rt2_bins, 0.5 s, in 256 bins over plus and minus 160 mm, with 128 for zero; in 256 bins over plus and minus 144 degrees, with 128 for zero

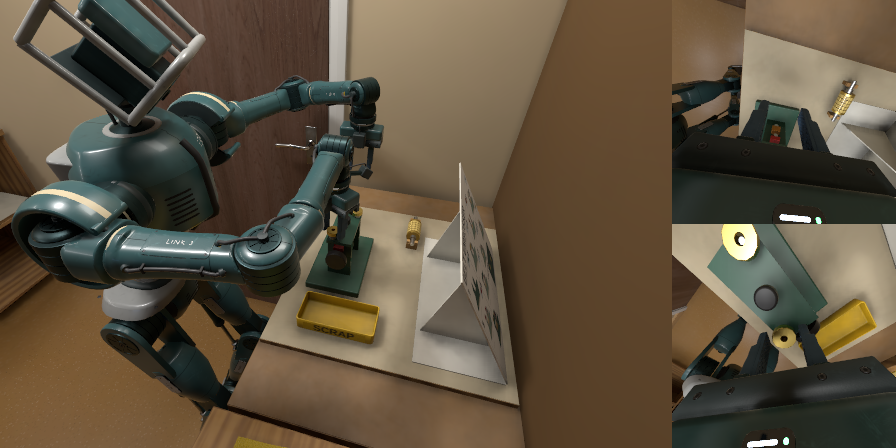R 406 79 175, -1 0 -100, 83 -55 -1, 41. L 438 319 218, 0 0 -100, 100 -8 0, 42. Base. Camera 512 -564 715, -12 77 -63, 99 17 2

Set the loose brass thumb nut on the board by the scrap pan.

0 128 128 128 128 128 71 160 128 128 128 128 128 128 158 128 128 128
